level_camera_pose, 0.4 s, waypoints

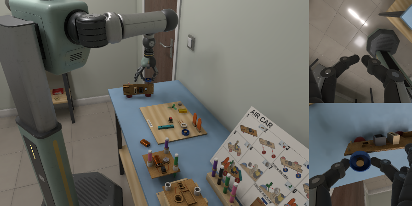R -26 617 1319, -1 100 1, -100 -1 -7, 35, tips 0 -28 145, 23 82 143, 0 25 146, -23 83 143. L -556 346 1491, 0 100 0, 80 0 -60, 3, tips 0 11 145, 23 -101 131, 0 -9 146, -23 -101 131. Base. Camera 743, 1 52 86, 100 -2 0
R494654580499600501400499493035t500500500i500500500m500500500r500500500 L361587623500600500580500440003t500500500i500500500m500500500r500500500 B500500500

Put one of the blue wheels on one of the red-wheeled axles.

R494656580500600500400500494021t500505499m500492498 Li500498498m500499500r500498498
